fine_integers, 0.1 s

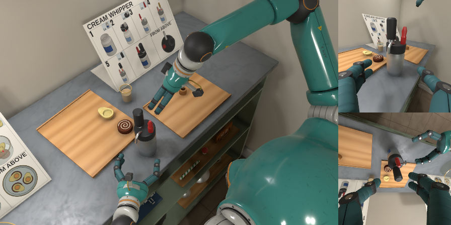R 440 78 269, 32 27 -91, -39 91 13, 59, tips 0 -39 146, 12 37 147, -12 38 147. L 405 207 103, 66 -73 -19, -74 -67 0, 97, tips 0 58 145, 12 -56 147, -12 -56 147. Base. Camera -25 463 963, 47 -42 -78, -67 -74 -1
43988,7793,26907,-5116,26981,2916,5944,0,-3894,14594,1151,3750,14670,-1152,3771,14709,40494,20709,10304,19069,-8513,15753,9733,0,5806,14527,1151,-5642,14683,-1151,-5632,14670,0,0,0

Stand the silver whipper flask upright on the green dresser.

43856,7710,26923,-5117,26868,2935,6000,0,-3918,14595,1151,3785,14674,-1152,3807,14712,40375,20921,10467,19045,-8512,15759,9747,0,5828,14523,1152,-5679,14678,-1151,-5669,14665,1,-5,0
